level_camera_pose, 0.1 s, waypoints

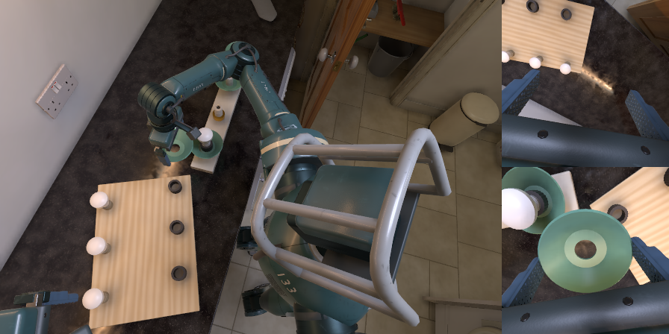R -173 720 367, -2 100 0, -22 0 -97, 108. L -212 428 -80, 0 100 0, 13 0 -99, 110. Base. Camera 903, 6 92 39, 100 -7 0
R457680342498600500478500403108 L447607230500600500513500401110 B500500500

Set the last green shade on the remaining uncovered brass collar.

R462677356499600501449500414104
